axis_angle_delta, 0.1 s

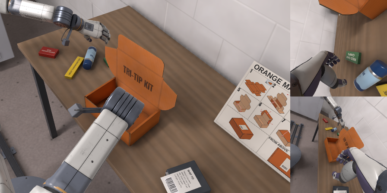R 378 -327 1130, 1 0 -100, 50 87 0, 37, tips 15 21 124, 21 73 125, 4 73 125, -13 74 122, -28 76 109. L 633 276 939, 40 35 -85, -74 67 -8, 64, tips 15 -7 125, 21 -86 126, 4 -86 125, -12 -84 122, -28 -88 109. Base. Camera 124 -769 1798, 42 54 -73, 83 -56 7

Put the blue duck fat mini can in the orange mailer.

right position: 0.0 0.0 0.0; gripper: 3.7; thumb: 0.0 0.0 0.0; index: 0.0 0.0 0.0; middle: 0.0 0.0 0.0; ring: 0.0 0.0 0.0; little: 0.0 0.0 0.0
left position: -1.4 1.0 -1.3; rotation: -0.63 0.77 0.06 16.8; gripper: 6.7; thumb: 0.0 0.2 0.0; index: 0.0 -0.1 0.0; middle: 0.0 -0.2 0.0; ring: 0.0 -0.5 0.0; little: 0.0 -0.2 0.0
base: 0.0 0.0 0.0
